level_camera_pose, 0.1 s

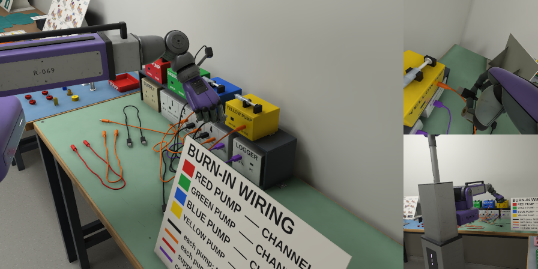R 33 529 956, 21 97 15, 47 3 -88, 0, tips 18 35 104, 19 60 104, 7 33 70, -8 28 64, -17 31 56. Base. Camera 1530, 0 51 86, 100 1 0
R508632489521597515547503412000t500500500i500500500m500500500r500500500l500500500 B500500500

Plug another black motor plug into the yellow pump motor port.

R508639498519596519555505417000t501511493i502489494m500500499r500500499
